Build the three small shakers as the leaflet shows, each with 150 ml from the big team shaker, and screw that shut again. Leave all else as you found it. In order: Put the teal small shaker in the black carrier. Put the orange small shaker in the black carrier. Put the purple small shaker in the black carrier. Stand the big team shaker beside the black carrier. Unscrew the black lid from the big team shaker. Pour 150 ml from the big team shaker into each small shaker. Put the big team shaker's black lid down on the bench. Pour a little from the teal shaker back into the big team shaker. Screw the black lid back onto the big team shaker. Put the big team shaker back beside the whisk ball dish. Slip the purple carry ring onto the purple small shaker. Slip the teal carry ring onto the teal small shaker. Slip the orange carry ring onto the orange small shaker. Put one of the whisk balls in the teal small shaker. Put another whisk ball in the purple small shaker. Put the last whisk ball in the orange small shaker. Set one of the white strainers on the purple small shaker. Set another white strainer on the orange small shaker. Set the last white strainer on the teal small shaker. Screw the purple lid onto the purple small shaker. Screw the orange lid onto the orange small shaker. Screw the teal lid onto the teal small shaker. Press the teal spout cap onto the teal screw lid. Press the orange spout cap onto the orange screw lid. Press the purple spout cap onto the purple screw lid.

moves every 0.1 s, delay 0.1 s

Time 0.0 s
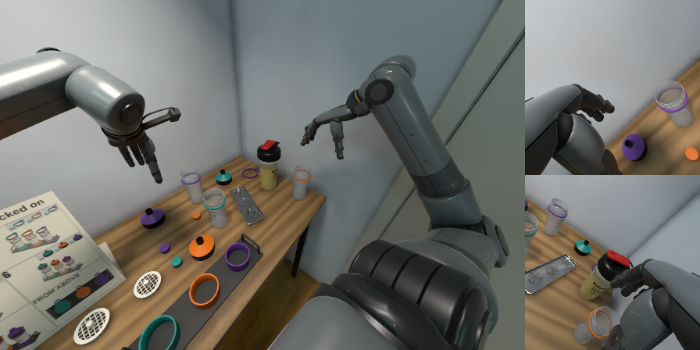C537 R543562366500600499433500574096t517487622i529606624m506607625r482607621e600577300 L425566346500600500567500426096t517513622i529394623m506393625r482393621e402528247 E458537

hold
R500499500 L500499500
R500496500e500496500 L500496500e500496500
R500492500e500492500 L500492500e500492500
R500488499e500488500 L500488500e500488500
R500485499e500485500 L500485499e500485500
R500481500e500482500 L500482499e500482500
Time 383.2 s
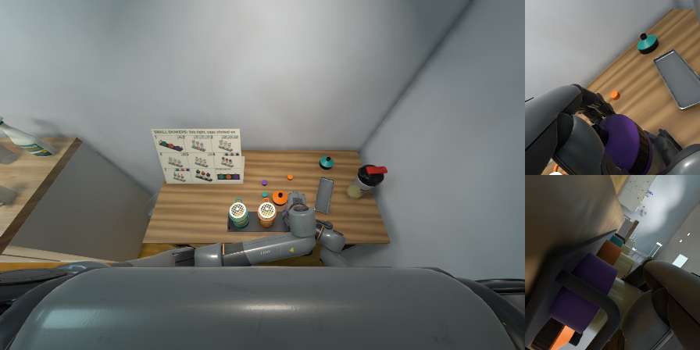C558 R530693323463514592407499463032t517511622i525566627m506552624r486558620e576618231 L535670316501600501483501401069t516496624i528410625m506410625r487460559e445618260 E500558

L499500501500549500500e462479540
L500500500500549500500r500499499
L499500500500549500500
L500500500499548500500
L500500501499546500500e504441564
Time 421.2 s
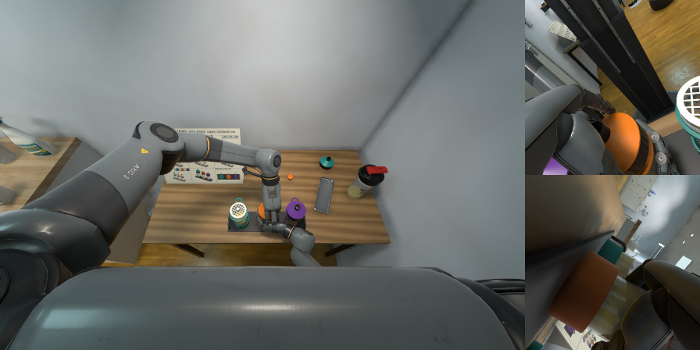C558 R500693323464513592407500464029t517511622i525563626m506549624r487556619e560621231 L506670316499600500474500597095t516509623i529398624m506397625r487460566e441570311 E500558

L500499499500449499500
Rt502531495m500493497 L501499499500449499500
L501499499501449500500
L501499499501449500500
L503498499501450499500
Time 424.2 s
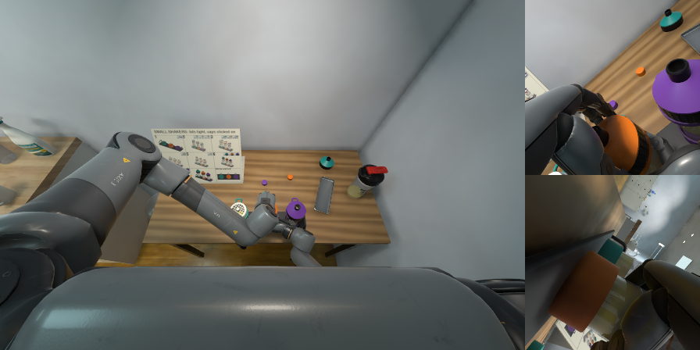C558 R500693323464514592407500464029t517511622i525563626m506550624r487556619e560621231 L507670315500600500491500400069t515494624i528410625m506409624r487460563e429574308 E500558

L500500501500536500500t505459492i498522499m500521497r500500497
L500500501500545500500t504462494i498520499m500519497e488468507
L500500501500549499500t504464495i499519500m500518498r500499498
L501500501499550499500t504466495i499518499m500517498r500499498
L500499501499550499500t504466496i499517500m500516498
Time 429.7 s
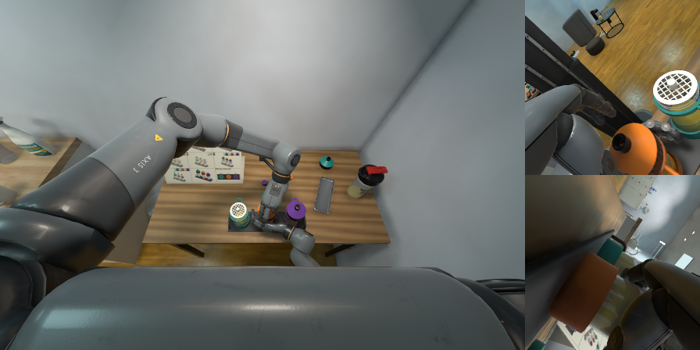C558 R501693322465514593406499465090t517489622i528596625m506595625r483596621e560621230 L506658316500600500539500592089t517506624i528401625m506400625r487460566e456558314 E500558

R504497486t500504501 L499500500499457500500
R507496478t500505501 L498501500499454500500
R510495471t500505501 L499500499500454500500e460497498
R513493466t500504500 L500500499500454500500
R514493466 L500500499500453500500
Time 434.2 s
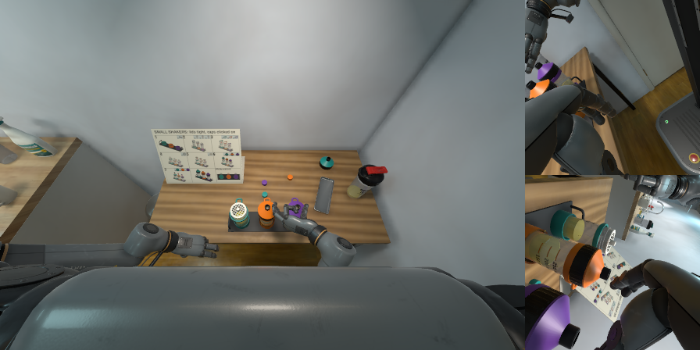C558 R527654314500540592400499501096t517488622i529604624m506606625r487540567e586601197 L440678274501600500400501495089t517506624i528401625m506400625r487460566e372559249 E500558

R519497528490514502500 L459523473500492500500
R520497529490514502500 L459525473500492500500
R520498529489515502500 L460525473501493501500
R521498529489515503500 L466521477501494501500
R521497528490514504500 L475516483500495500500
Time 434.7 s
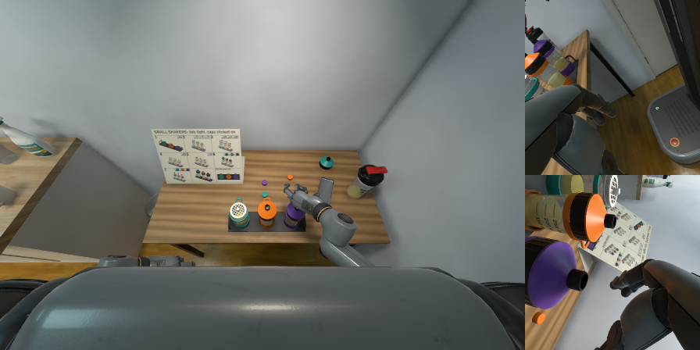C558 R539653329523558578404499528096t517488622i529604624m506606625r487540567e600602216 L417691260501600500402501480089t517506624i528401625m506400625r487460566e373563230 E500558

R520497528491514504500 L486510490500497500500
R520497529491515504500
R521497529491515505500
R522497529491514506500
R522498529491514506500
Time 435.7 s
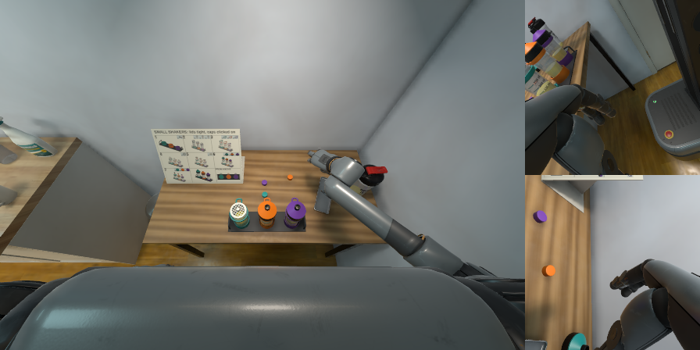C558 R563652359538586535433500575096t517488622i529604624m506606625r487540567e604602247 L410696255501600501403501475089t517506624i528401625m506400625r487460566e374565226 E500558

R523498528494514509500
R522498528495515509500
R522498528495515509500
R523499528496514509500
R523499528496514509500
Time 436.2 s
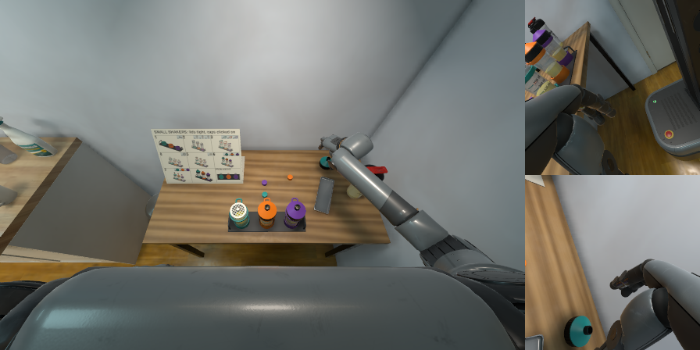C558 R575652374530594515457500590096t517488622i529604624m506606625r487540567e600601261 L410696255500600501403501475089t517506624i528401625m506400625r487460566e374565226 E500558

R523499527497514510500
R523499527498515510500
R524500527498515510500
R523500527498514510500
R523500527499514510500
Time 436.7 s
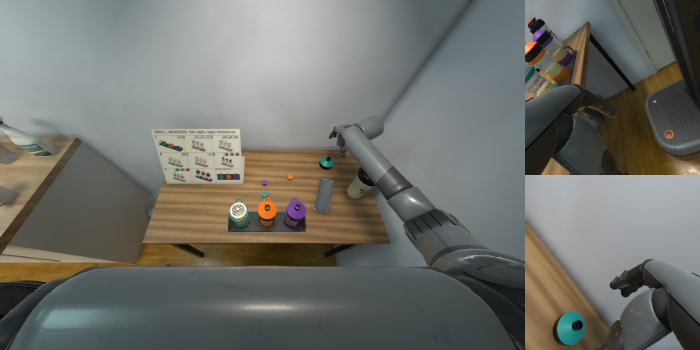C558 R587652389513599502483500599096t517488622i529604624m506606625r487540567e594598275 L410696255500600501403501475089t517506624i528401625m506400625r487460566e374565226 E500558

R519501523500512509500
R514501517501509506500
R508500509501506503500
R504499503
hold
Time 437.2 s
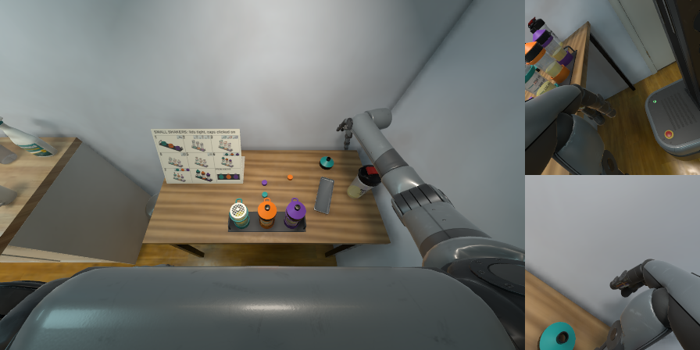C558 R596652399499600500503500600096t517488622i529604624m506606625r487540567e589593287 L410696255500600501403501475089t517506624i528401625m506400625r487460566e374565225 E500558

hold
hold
R500503500e502502500 L500502500e500502501
R500508500e502507500 L500507500e500507501
R500513500e501514500 L500513500e500513500
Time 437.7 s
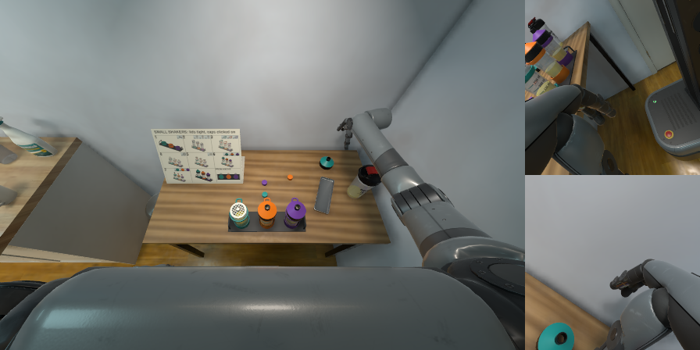C558 R596652400499600500503500600096t517488622i529604624m506606625r487540567e589593287 L410696255501600501403501475089t517506624i528401625m506400625r487460566e374565226 E500558

R500518500e500519500 L500519500e500519500
R500523500e499521501 L500524500e501524500
R500525500e498521501 L500525500e501525500
R500522500e499520500 L499522500e500522500
R500520500e500520500 L500520500e500520500
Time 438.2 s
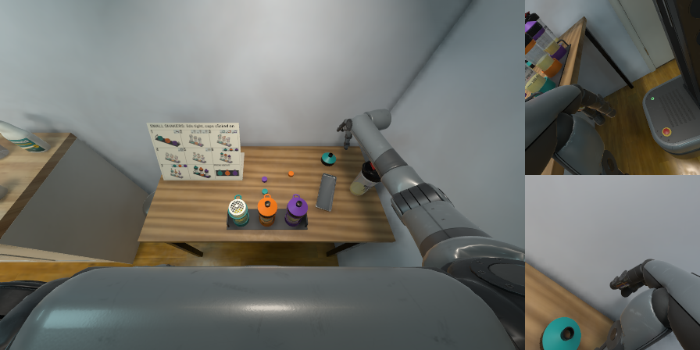C558 R596653400499600500503500600096t517488622i529604624m506606625r487540567e589593287 L410697255501600501403501475089t517506624i528401625m506400625r487460566e374566226 E500558

R500520499e500520500 L500520500e500520500
R500519499e500519500 L501518500e500518500
R500519500e500518501 L500518500e500519500
R500518500e500519501 L500518500e500518500
R500518500e500519500 L500519500e500519500
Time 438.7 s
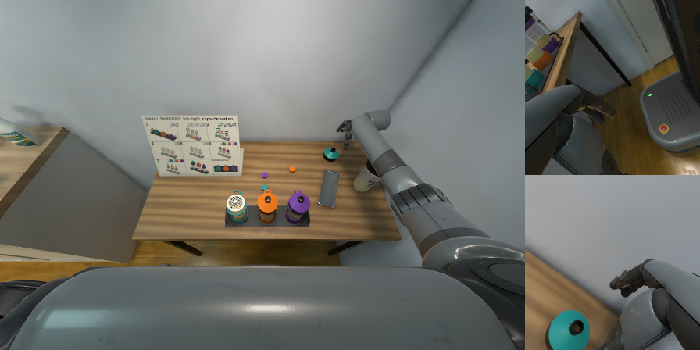C558 R596654400499600500503500600096t517488622i529604624m506606625r487540567e588593287 L409698255500600501403501475089t517506624i528401625m506400625r487460566e374567226 E500558

R500519500e500519500 L500519500e500519500
R500519500e500519501 L500519500e500519500
R500518500e500519500 L500518500e500519500
R500518500e500519500 L500518500e500518500
R500518500e501519500 L500518500e499518500
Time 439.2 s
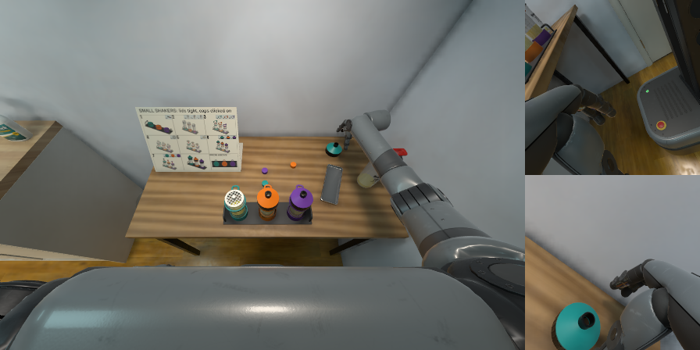C558 R596654400499600500503500600096t517488622i529604624m506606625r487540567e588593287 L409698255501600501403501475089t517506624i528401625m506400625r487460566e374567226 E500558

R500515500e502519499 L500515500e498515500
R500508500e502514499 L500508500e498509500
Re501506500
hold
hold
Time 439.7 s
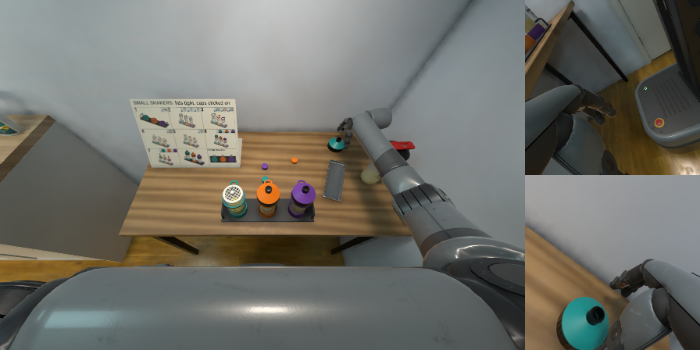C558 R596652400499600500503500600096t517488622i529604624m506606625r487540567e589593287 L409695255500600501403501475089t517506624i528401625m506400625r487460566e374565226 E500558

R500501500
L500501500
R499504502
R495511508
R492519511500500499500
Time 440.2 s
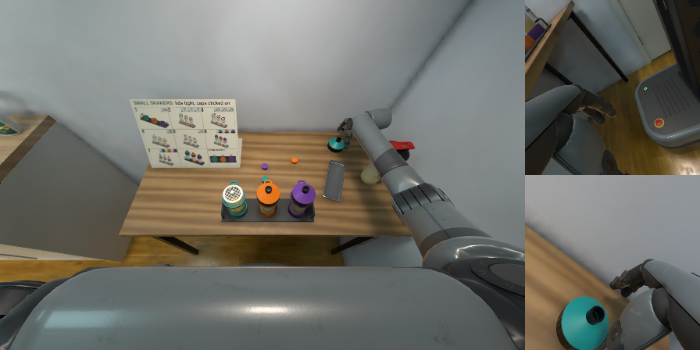C558 R596652400499600500503500600096t517488622i529604624m506606625r487540567e589593287 L409696255501600501403501475089t517506624i528401625m506400625r487460566e374565226 E500558

R494526508
R497527503
R499523500
R501515499
R501508500
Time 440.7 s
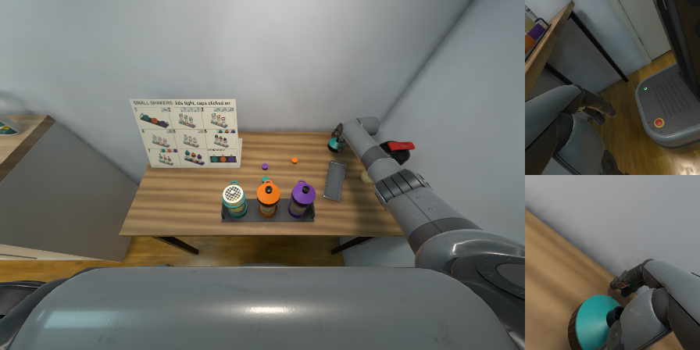C558 R594666403500600500503500600096t517488622i529604624m506606625r487540567e578590296 L409696255500600501403501475089t517506624i528401625m506400625r487460566e374565226 E500558

hold
R499500500
hold
hold
Rt500507502i500496501m500496500
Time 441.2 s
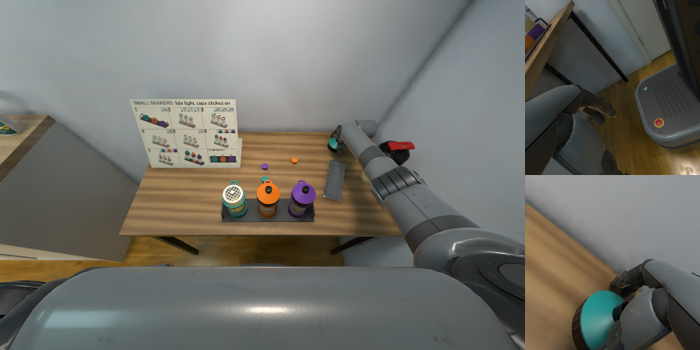C558 R594667403500600500503500600096t517488622i529604624m506606625r487540567e577590296 L409696255501600501403501475089t517506624i528401625m506400625r487460566e374565226 E500558

Rt500513502i499491501m500490500
Rt500513501i499490500m500488500
Rt500503501m500488500
Rt500496500i501507498m500488500
Rt500497501i500504500m500499500
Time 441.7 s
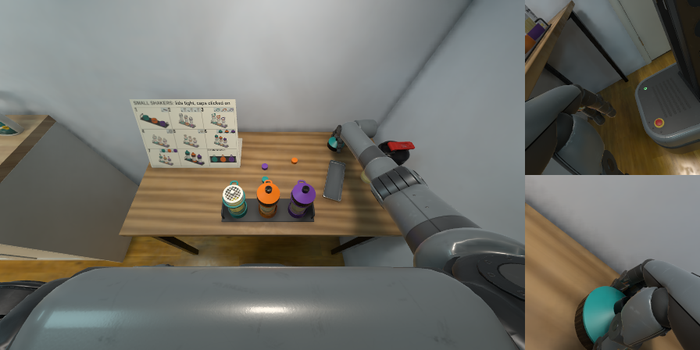C558 R594666403500600500503500600080t517497624i528594626m506593625r487540567e578590296 L409696255501600501403501475089t517506624i528401625m506400625r487460566e374565226 E500558

Rt500503501i500500501m500500499r500500498
Rt500509502i499492501m500499500
Rt500510502m500496500r500500497
Rt500508501i500496500
Ri500498500m500494500r500501498
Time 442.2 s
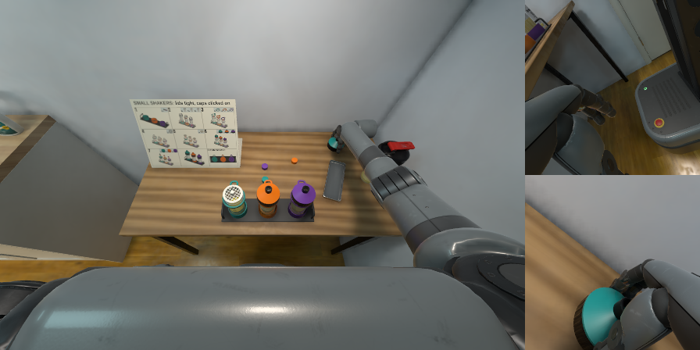C558 R594667403500600500503500600075t517500625i528593626m506590625r487540565e578590296 L409696255501600501403501475089t517506624i528401625m506400625r487460566e374565226 E500558

Rt500506501i500497500r500501498
Rt500507501i500496500m500493500r500501498
Rt500509501m500493499
Rt500511501i500496500m500492499r500500499
Rt500512500i500495500r500500499
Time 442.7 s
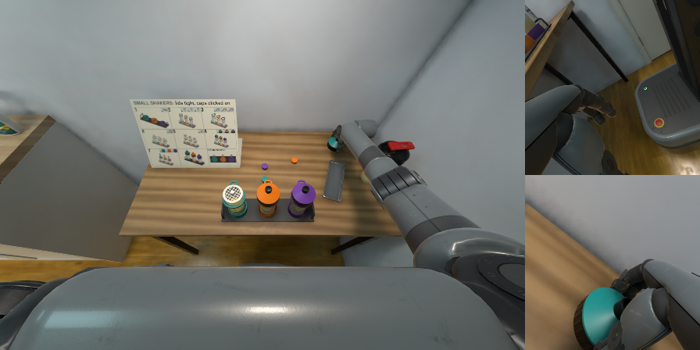C558 R594667403500600500503500600072t517501625i528591626m506589625r487541561e578590296 L409696255500600501403501475089t517506624i528401625m506400625r487460566e374565226 E500558

Rt500513500m500491499
Rt500514500i500494500m500490499r500500499
Rt500516500i500492500m500489498
Rt500517500m500488498r500501499
Rt500519500i500491500m500487498
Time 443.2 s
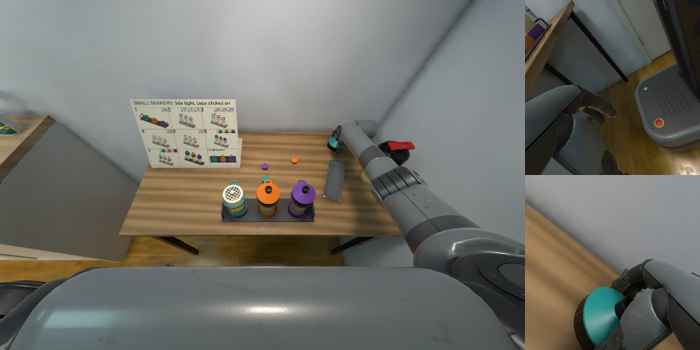C558 R594667403500600500503500600070t517502625i528590625m506588624r487541560e577590296 L409696255500600501403501475089t517506624i528401625m506400625r487460566e374565226 E500558

R500499500t501521499r500501499
R500496500t501523499i500490500m500486498r500500499e500497500 L500497500e500497500
R500491500e500491500 L500491500e500491500
R500485500t501525499i499489500m500485498r500500499e499484500 L500484500e500484500
R500479500e501481499 L500479500e500479500
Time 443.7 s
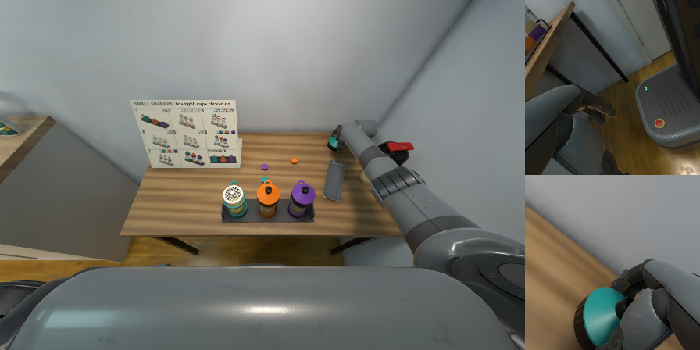C558 R594666403500600500503500600070t516502624i527589625m506588624r487542559e578590296 L409696255500600501403501475089t517506624i528401625m506400625r487460566e374565226 E500558

R500474499t502527499i499488500m500484498e505482496 L500475500e499475500
R500475499e504482496 L500476499e499476500
R501479499t502529498i499487500r500500499e501480499 L500479499e500479500
R500480500e499479501 L500480500e500480500
R500479501e499479501 L500480501e500480500
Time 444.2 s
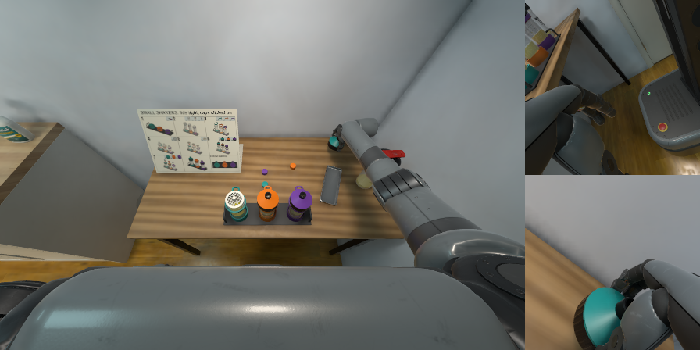C558 R594665403500600500503500600069t516502624i527589625m506587624r487542558e579590295 L409694255500600501403501475089t517506624i528401625m506400625r487460566e373563226 E500558

R499479501t502530498i499487500m500483497r500501499e500480500 L500480500e500480500
R500479500e501481499 L500480499e500480500
R501482499e500480500 L500481499e500481500
R501481499e500480500 L500480500e500480500
R500479500e500480500 L500479501e500480500
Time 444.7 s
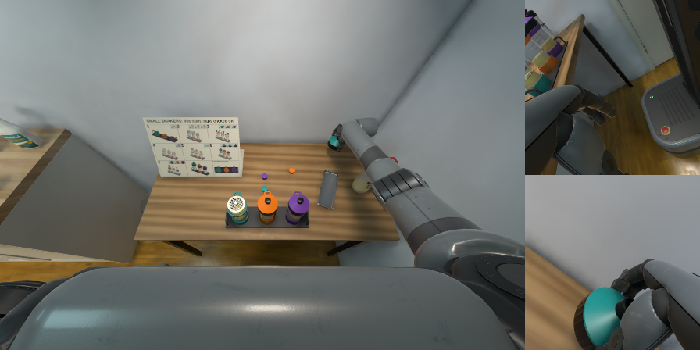C558 R594665403500600500503500600069t516503624i527589625m506587624r486543557e579590295 L409694255500600501403501475089t517506624i528401625m506400625r487460566e373563226 E500558

R499480500e500480500 L500480500e500480500
R500481500e499479501 L500482500e500482500
R500481500e499479501 L500482500e501482500
R500484500e496478503 L500484500e501484500
R500490500e495482504 L500490500e501490500
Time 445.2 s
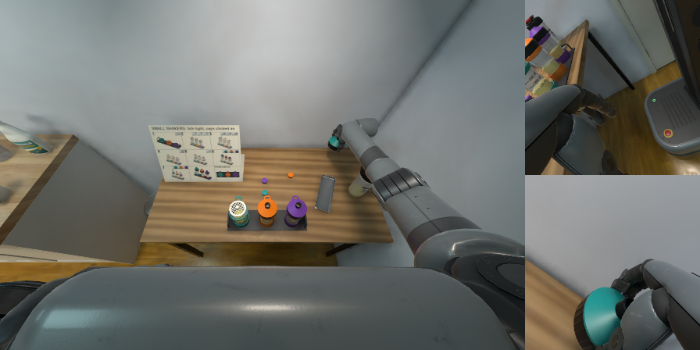C558 R594665403500600500503500600069t516503624i527589625m506587624r486543557e579590295 L409694255501600501403501475089t517506624i528401625m506400625r487460566e374564226 E500558

R500496500e498492502 L500496500
Re500499500
hold
R500499500
hold
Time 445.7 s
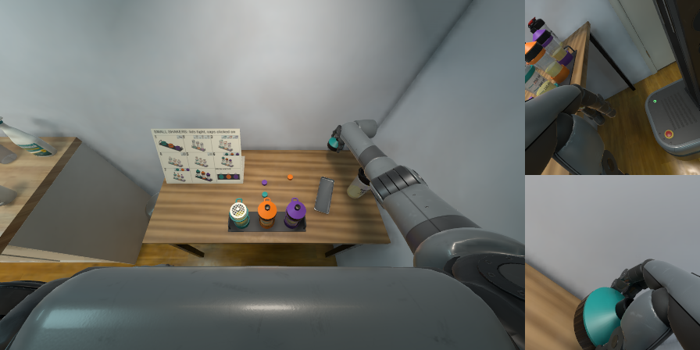C558 R594667403500600500503500600069t516503624i527589625m506587624r486543557e578589296 L409696255501600501403501475089t517506624i528401625m506400625r487460566e374565226 E500558

hold
Li500498500r500500502
Lt500503499i500496499m500498499r500502515
Lt500505499i501495499m500495500r500490540
Lt500506499i501495499m500493500r497450551
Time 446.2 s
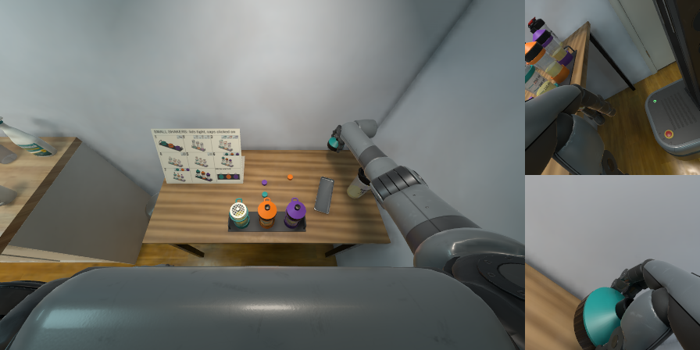C558 R594667403500600500503500600069t516503624i527589625m506587624r486543557e578590296 L409696255500600501403501475091t517507623i529399625m506400625r487461571e374565226 E500558

Lr495434536
Lr495447512
Lr498476499
Lr499492499
R498499498500499500500t503530498 Lt500497501i500503501m500503500r500503500
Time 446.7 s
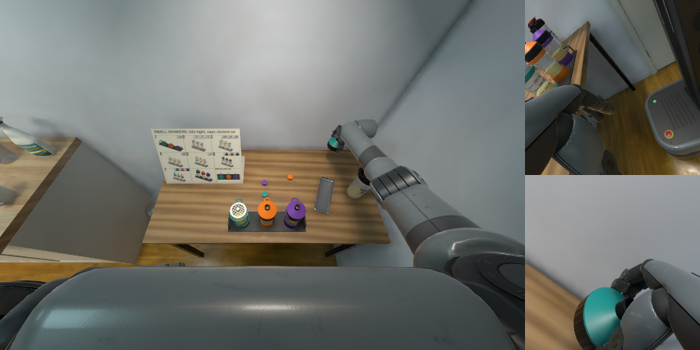C558 R594667403500600500503500600069t516503624i527589625m506587624r486543557e578590296 L409696255500600501403501475096t516513622i529396624m506393625r482396621e374565226 E500558

R489497492500495500500 Lt500496502i500505501m500505500
R479494484500490500500
R470491477500486500500 Lt500494501i500502500m500504500r500503500
R464490473500484500500 Lt500498501i500497499m500499500
R462491472500483501500 Lt500488503i501500500m500502500
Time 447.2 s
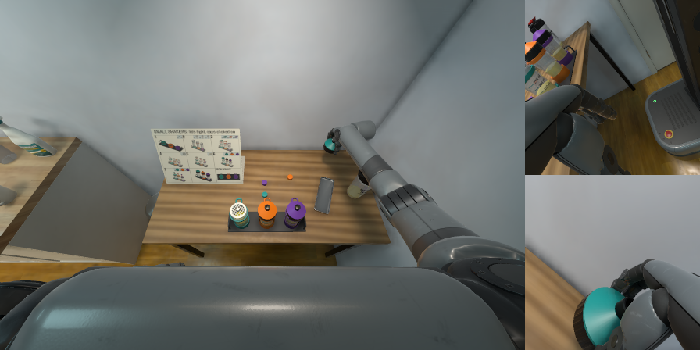C558 R585664397501600500490500599069t517502624i527589625m506587624r486543557e584597286 L409696255501600501403501475090t517508623i528405627m506398625r483400621e374565226 E500558

R462492472500482501500 Lt500501500i501495498m500502500
R461493472499482501500 Lt500495501i500498499
R461494472499482501500 Lt501479502i500508501m500507501
R461494472499482501500 Lt500501500i500497499m500500499
R461494472499482500500 Lt500493501i500498500m500503500
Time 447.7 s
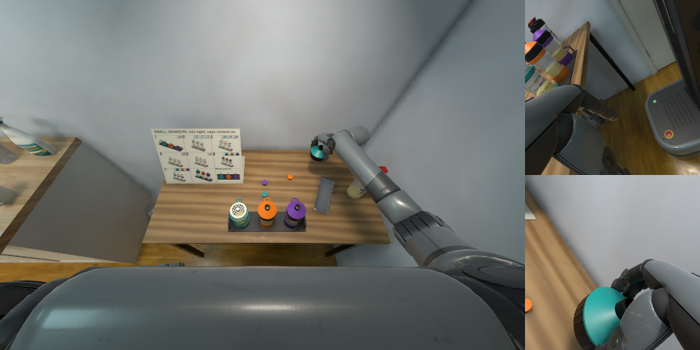C558 R564660381500600501458499591069t517502624i527589625m506587624r486543557e591602273 L409696255501600501403501475075t517497626i528409627m506402625r483401621e374565226 E500558

R461495472499482500500 Lt500513497i501488497m500498500
R461496472499482501500 L502499501501500500500t500504499i501492498m500501500
R461496473499482501500 L508496505505502501500t500492500i500502500m500504500
R461497473500483501500 L515493509509505502500t500505499i500498499m500499500
R461498472500483500500 L520491512513506503500t500500499i500501500m500499500
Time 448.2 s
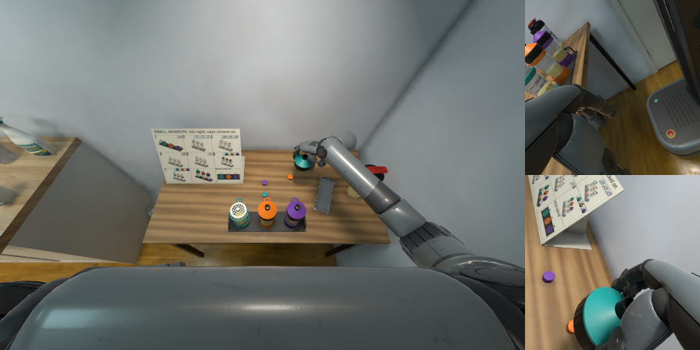C558 R543658366500600500430500572069t517502624i527589625m506587624r486543557e594603267 L411695256500600504403501476078t517498625i528403626m506404625r483401621e374565225 E500558

R462498472499482500500 L523490515516507503500t500510498i500497499m500497500
R461497472499482501500 L524491516517508503500i500499499
R461498472499482501500 L524492516517508502500
R461500473500483500500 L524492516517507502500
R461500473500483500500 L523493517517507501500
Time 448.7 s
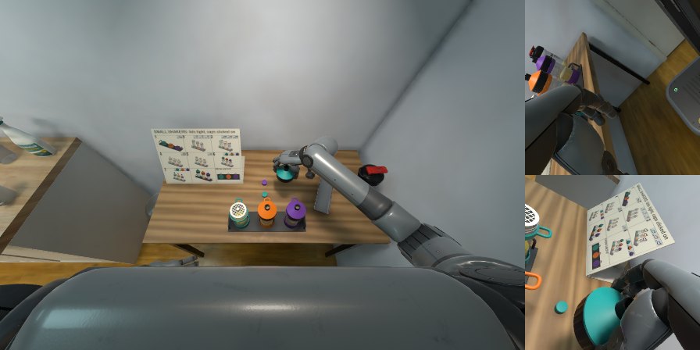C558 R522657351500600500411500545069t517502624i527589625m506587624r486543557e592605267 L423690265498595532401501490085t517504624i528403625m506402625r483401621e377567213 E500558

R461500472499482500500 L523495516517507500500
R462500473499482500500 L523496516517507500500
R462501472500483501500 L524497516517508500500
R462501472500483501500 L524497517517508500500
R461502472500483500500 L523498517517507499500
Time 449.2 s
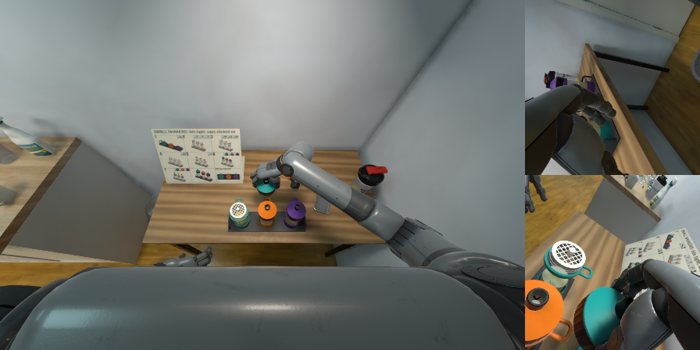C558 R501657335500600500401500513069t517502624i527589625m506587624r486543557e587606271 L436686275503580561400501504086t517505624i528402625m506402625r483401621e386577202 E500558

R461501473500483500500 L523499517517507498500
R461501473499483500500 L522501517516508497500
R463503474499483500500 L523502517516508497500
R471505479500487500500t501530498i500486500 L523503518516507497500
R481506485500486500500 L523503518516507497500
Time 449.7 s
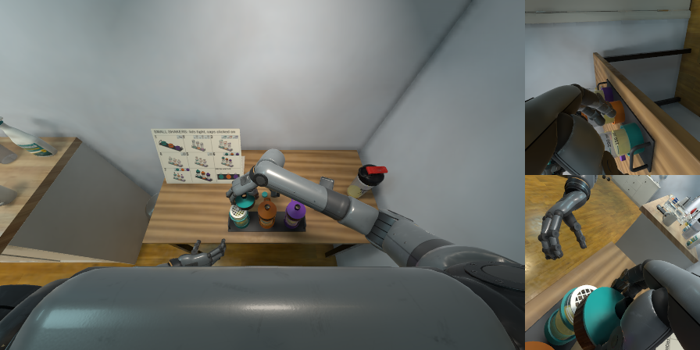C558 R480658320500600500402500480069t517502624i527589625m506587624r486543557e576607278 L449685285516556581402501518086t517505624i528402625m506402625r483401621e396589200 E500558

R491504492500471500500 L523504517516508496500
R497502498499456500500e473481533 L522505518516508495500
R499500501499450501500 L522507519516507495500
R498499501499448501500 L521507518515507495500
R499499500500447500500 L517506514512506496500
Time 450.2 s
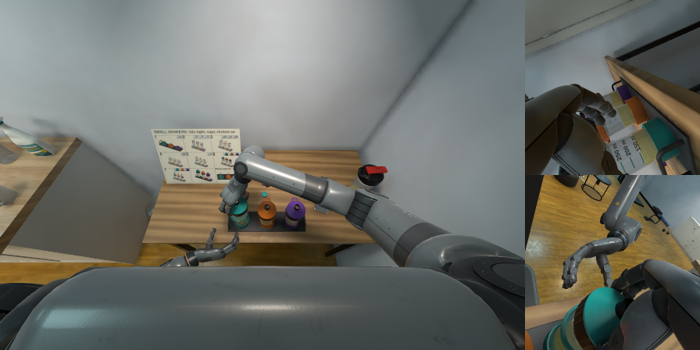C558 R474660316500600500432500427069t517502624i527589625m506587624r486543557e562601290 L462687295531527591405500532086t517505624i528402625m506402625r483401621e406603207 E500558

R500498499500447499500 L511504510508504497500
R500498498500448499500e454473516 L506502504504502498500
R499499499500450499500e458471513
R500499501500459499500e467474510
R500499501500470499500e478479506
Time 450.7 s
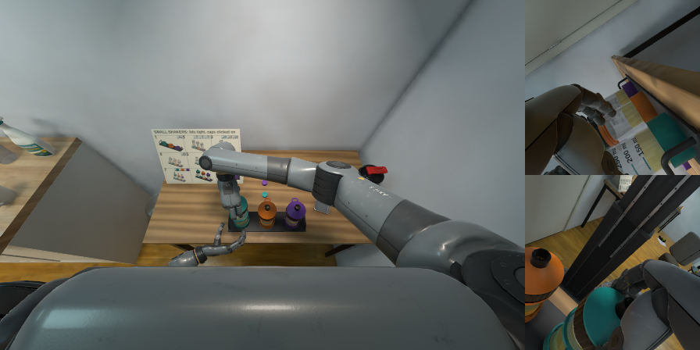C558 R474660316500600500524500403069t517502624i527589625m506587624r486543557e539587301 L468689300538513592408500538086t517505624i528402625m506402625r483401621e412610215 E500558

R501499500500484500500
hold
hold
R500500500
hold
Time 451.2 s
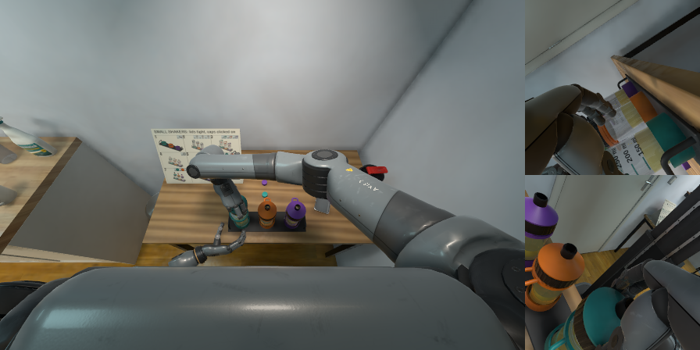C558 R475660316500600500550500413069t517502624i527589625m506587624r486543557e533581303 L468688300538513592408500538086t517505624i528402625m506402625r483401621e411610215 E500558

L500500502
L503501508
L507503515
L510504522
L512505526
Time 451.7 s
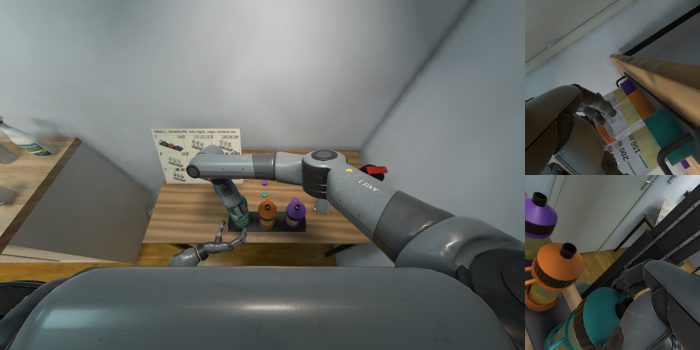C558 R474660316500600500549500413069t517502624i527589625m506587624r486543557e534582303 L469689303538513592408501538086t517505624i528402625m506402625r483401621e413611217 E500558

L512505526
L510505525
L510505524
L509505522
L508504518
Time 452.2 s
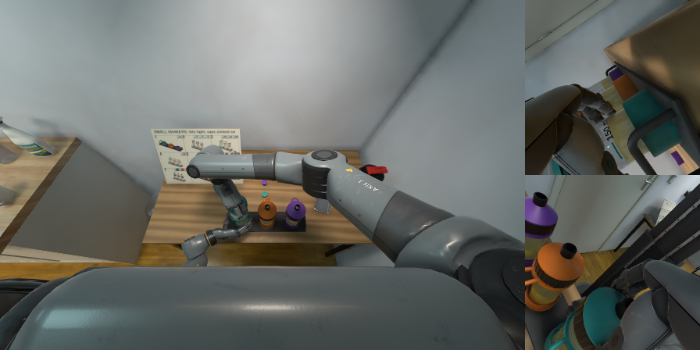C558 R474660316500600500549500413069t517502624i527589625m506587624r486543557e533581302 L475692317538513592408501538086t517505624i528402625m506402625r483401621e418616229 E500558

L506503513
L503501506
hold
hold
L500500500
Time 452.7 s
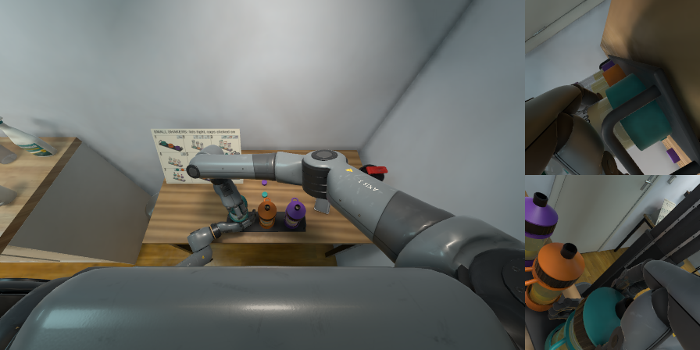C558 R474660316500600500549500413069t517502624i527589625m506587624r486543557e533581302 L478693323538513592408501538086t517505624i528402625m506402625r483401621e420617234 E500558

Lt500497500i500503500m500503500r500502500
Lt500491500i499509500m500508500r501508500
Lt500488500i499512500m500511500r501511500
Lt500489500i499512500m500511500r501511500
Lt500489500i499512500m500512500r501511500
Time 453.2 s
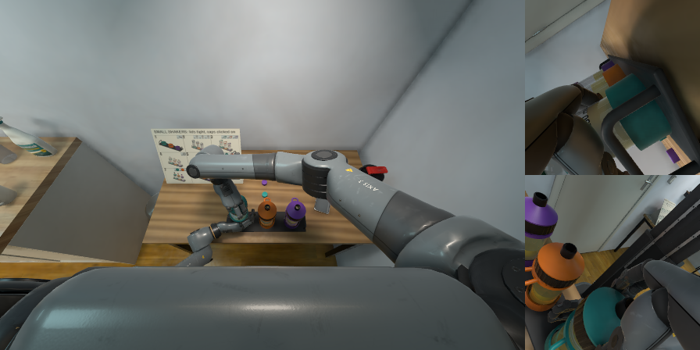C558 R474660316500600500549500413069t517502624i527589625m506587624r486543557e533581302 L478693323538513592408501538070t517496624i527411625m506409625r483408621e420617234 E500558

Lt500490500i499512500m500512500r501511500
Lt500490500i499512500m500512500r501511500
Lt500491500i500498500m500513500r501512500
Lt500504500m500513500r501513500
Lt501492499i499508499m500502499r500505499
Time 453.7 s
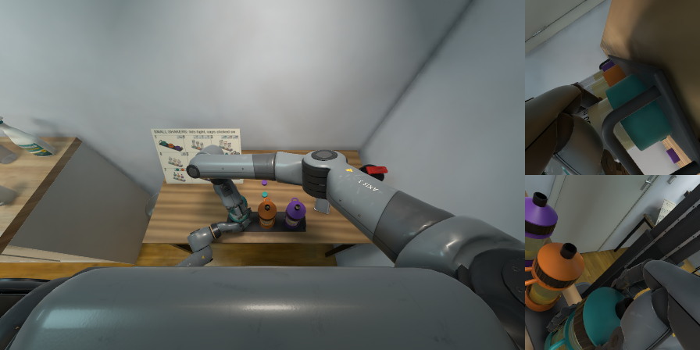C558 R474660316500600500549500413069t517502624i527589625m506587624r486543557e533581303 L478693323538513592408501538040t517483624i526425625m506428625r485426621e420617234 E500558

Lt502474494i498521496m500503497r500505499
Lt503459487i498528493m500505496r500506498
Lt504459485i498525492m500509496r500506499
Lt504463486m500506498
Rt502530498i500486500m499483496
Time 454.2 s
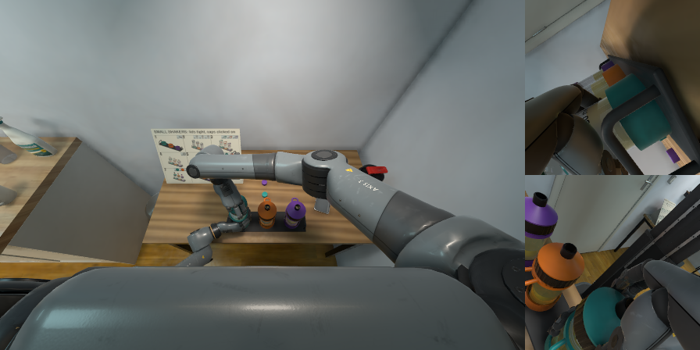C558 R474660316500600500549500413069t517502624i527589625m506587624r486543557e533581302 L478693323538513592408500538024t518476622i526432623m506439621r486432620e420617234 E500558

Ri500486500m499483496 L500500499i498522494m500502500
Ri500486500m499483496
R500501499i500486500m499483496
R499505496498500500500i500486500e495498499 Lt504462487i498523494m500503500
R498509494497500500500i500486500e492498498
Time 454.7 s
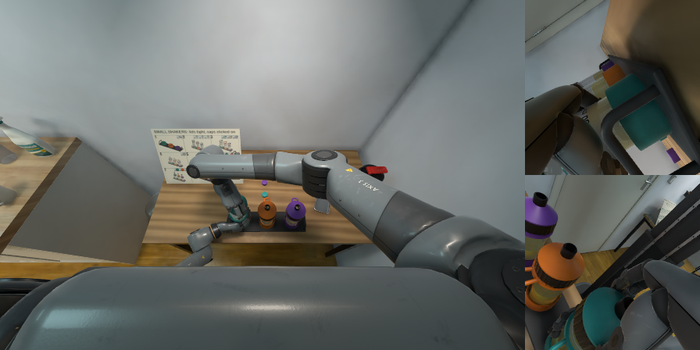C558 R474660316500600500549500413069t517502624i527589625m506587624r486543557e533582302 L478693323538513592408500538024t518477621i525432623m506441621r486433620e421617234 E500558

R499511496498500500500i500486500m499483497e492499498
R500511498i500486500m499483497e494500498
R500506499i500486500m499483497
Ri500486500m499483497
Ri500486500m499483497
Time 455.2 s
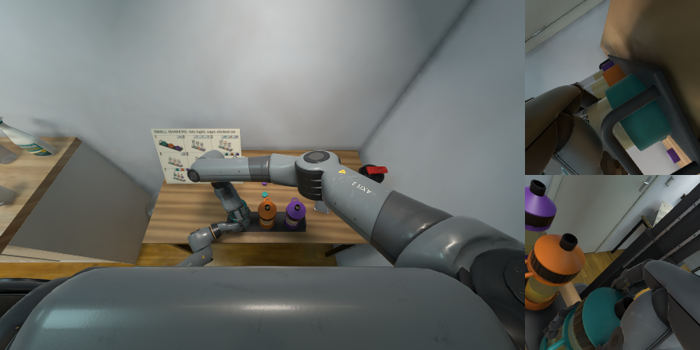C558 R474665314500600497549497413069t517502624i527589625m506587624r486543557e530581301 L478693323538513592408501538024t517477622i525432623m506441622r486433620e421617234 E500558

Ri500486500m499483497
R500501500i500486500m499483497
R500503500i500486500m499483497
R500504500i500486500m499483497
R500505500i500486500m499483497
